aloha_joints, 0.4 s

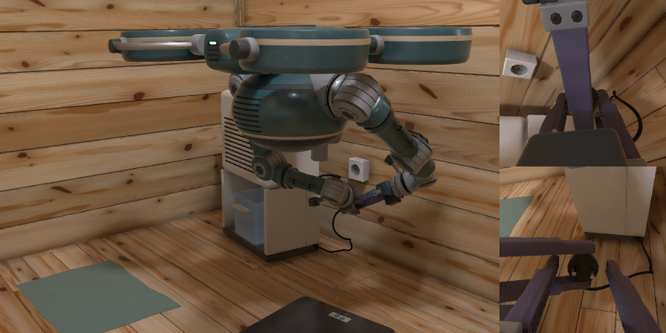R joints 49 8 -71 39 -61 68 -85, 320 65 262, -29 81 -51, 94 15 -30, 56. L joints 15 5 -81 88 -47 -102 36, 317 71 259, 80 40 -44, -17 -56 -81, 34. Torso joints 11. Camera -903 -1034 782, 58 78 -24, 80 -60 -1
[0.260, 0.083, -1.406, 1.540, -0.814, -1.781, 0.628, 0.43, 0.860, 0.132, -1.241, 0.676, -1.059, 1.187, -1.483, 0.70, 0.011]

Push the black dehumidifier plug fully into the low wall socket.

[0.259, 0.083, -1.407, 1.541, -0.815, -1.782, 0.628, 0.00, 0.858, 0.137, -1.241, 0.685, -1.059, 1.185, -1.480, 0.20, 0.011]
